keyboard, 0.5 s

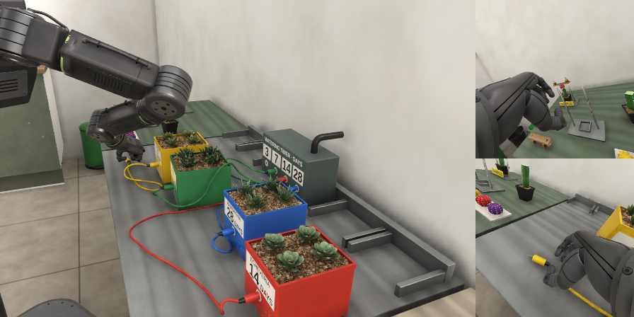R -345 461 1094, -25 90 36, 81 0 58, 11, tips 15 23 91, 14 56 91, 5 36 62, -8 34 55, -18 33 50. L -536 229 1448, 58 78 24, -40 53 -75, 14, tips 14 -20 91, 14 -58 91, 5 -37 63, -8 -34 56, -18 -32 50. Base. Camera 1300, 0 38 92, 100 -1 0

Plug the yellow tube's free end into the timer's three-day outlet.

R> a2 f14 w2
